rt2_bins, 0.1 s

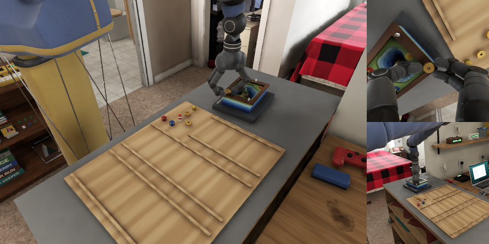R 760 58 939, 0 0 -100, -84 -55 0, 25, tips 0 -25 158, 15 23 160, -15 23 160. Camera 953 -728 1438, -35 69 -63, 91 42 -4

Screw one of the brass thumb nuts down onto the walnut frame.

0 128 128 128 127 129 167 213 128 128 128 128 128 128 128 128 128
